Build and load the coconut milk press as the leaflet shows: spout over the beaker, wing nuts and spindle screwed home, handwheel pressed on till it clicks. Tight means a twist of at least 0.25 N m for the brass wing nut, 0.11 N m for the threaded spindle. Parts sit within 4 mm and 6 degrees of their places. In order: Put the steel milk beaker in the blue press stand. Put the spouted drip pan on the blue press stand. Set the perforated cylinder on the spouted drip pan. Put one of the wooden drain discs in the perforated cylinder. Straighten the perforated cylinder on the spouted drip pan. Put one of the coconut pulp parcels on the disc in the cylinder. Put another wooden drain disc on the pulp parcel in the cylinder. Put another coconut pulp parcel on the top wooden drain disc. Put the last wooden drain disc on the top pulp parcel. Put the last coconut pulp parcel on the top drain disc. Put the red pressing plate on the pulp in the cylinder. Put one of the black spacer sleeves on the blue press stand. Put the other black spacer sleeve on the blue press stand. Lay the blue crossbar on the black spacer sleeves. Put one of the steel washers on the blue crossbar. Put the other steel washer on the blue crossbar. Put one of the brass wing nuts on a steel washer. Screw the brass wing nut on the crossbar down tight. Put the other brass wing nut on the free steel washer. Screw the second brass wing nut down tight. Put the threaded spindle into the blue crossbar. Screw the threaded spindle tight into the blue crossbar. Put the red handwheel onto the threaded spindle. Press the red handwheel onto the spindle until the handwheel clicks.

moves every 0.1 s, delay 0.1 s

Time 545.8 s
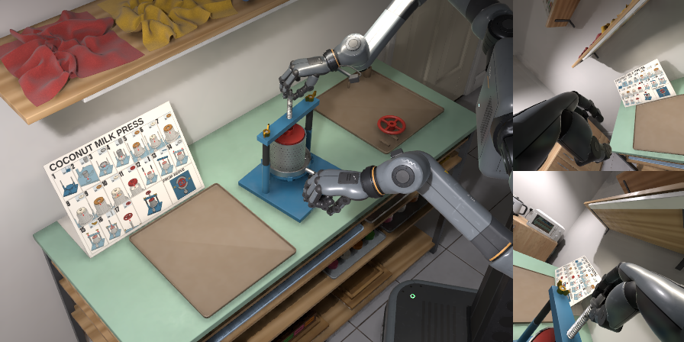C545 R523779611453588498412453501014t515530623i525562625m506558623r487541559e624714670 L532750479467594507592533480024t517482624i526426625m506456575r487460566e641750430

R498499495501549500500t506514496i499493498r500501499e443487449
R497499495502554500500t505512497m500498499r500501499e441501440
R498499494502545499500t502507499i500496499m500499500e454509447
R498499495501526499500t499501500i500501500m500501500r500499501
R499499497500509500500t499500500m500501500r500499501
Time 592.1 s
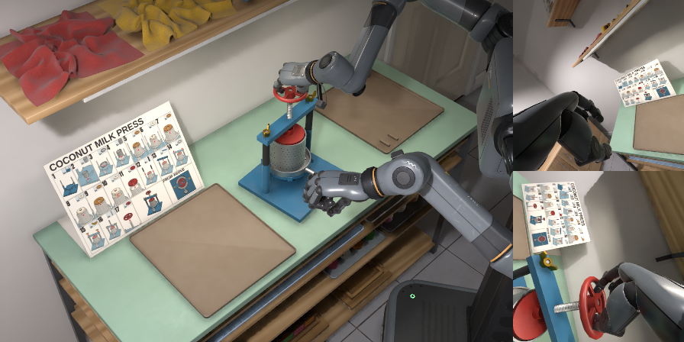C545 R523775611502586551406485529019t511523623i526572624m506543573r487540564e602707646 L532750479467594507592533480024t517482624i526426625m506456575r487460566e641750430

Rt508500501i500502501r500501503
Rt506506499i500496499r500501501
Rt505511499i499490498m500500497r500500497
Rt505509499i499491498r500500497
Rm500500497r500500497
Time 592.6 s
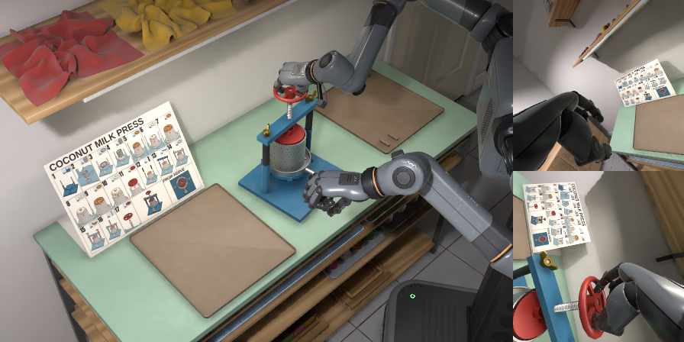C545 R523775611502586551405485529016t512525623i526570624m506544572r487540564e602707646 L532750479467594507592533480024t517482624i526426625m506456575r487460566e641750430

Rt505506499i499494499m500500497r500500497
Rt505504500i500496500m500500497
Rt505502500i500498500m500500497r500500497
Rt505501500m500500497r500501498
Ri500499499m500500499r500501500
Rt505501501i500499500m500500502r500500502
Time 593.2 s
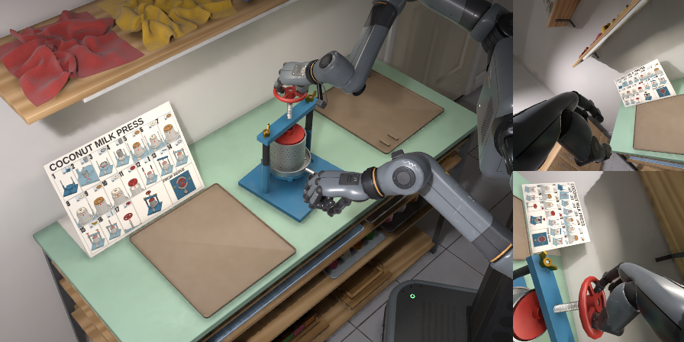C545 R523775611502586551406485529018t512523623i526570624m506544567r487541560e602707646 L532750479467594507592533480024t517482624i526426625m506456575r487460566e641750430

R500500500500499500500t505501501m500500503r500500503
R501498500500497500500t505504500i500497500
R501497500500494500500t505504499r500500501e505495505
R501496500500491501500t504502500i500498500
R501494500500490501500
R501493500500490500500t502500500
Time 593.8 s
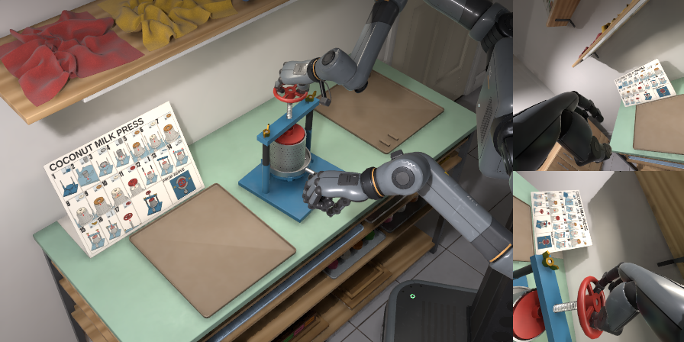C545 R523774612497586551403485520017t515524623i526570625m506544570r487541563e604706649 L532750479468594507592533480024t517482624i526426625m506456575r487460566e641750430

R501492499500491500500m500500501r500500501
R500490500500494500500t500503500m500500502
R500486500t499498500i500501500m500500505r500499504
R500484500e505490500
R500488500t500497500
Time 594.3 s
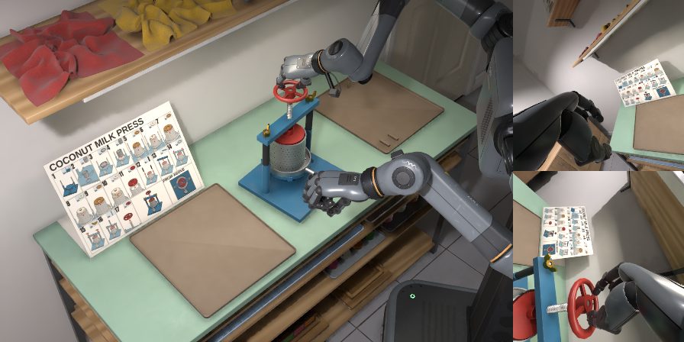C545 R523768611491586550401485508016t517524623i526570625m506544573r487540565e609702653 L532750479468594507592533480024t517482624i526426625m506456575r487460566e641750430

R501496500500500500500i500501500
hold
hold
hold
hold
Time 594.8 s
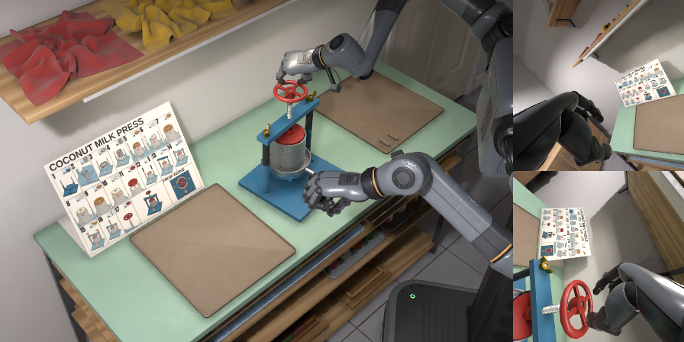C545 R523766611490586550401485508019t517522623i526571625m506544575r487540567e609701653 L532750479467594507592533480024t517482624i526426625m506456575r487460566e641751430

R516500500t500494500i501505500
R533500500t500497500i500502500
R544499500t500492500i501507500
R548499500t500489500i501511500e520493516
R542500500t500485500i501515500e517493512
